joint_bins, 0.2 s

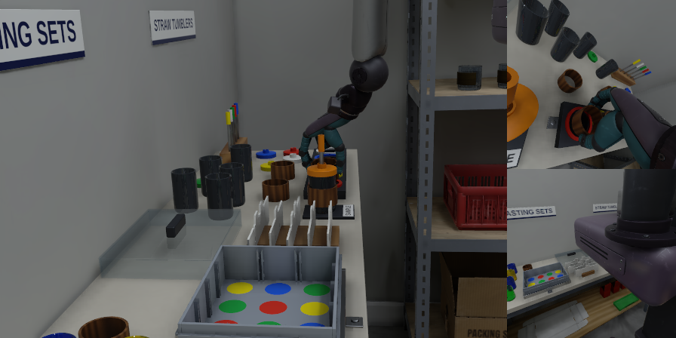R joints 38 73 -4 102 -8 -33 -6, 433 -305 61, -6 -13 -99, 90 -44 0, 52, tips 15 11 124, 23 79 125, 6 78 125, -10 43 56, -22 41 51. Torso joints 898. Base. Camera 365 945 385, 17 -95 -25, -99 -16 -5

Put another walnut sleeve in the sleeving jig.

127 129 128 127 129 128 128 100 128 128 128 128 128 128 128 128 128 128 128 128 128 128 128 128 128 128 128
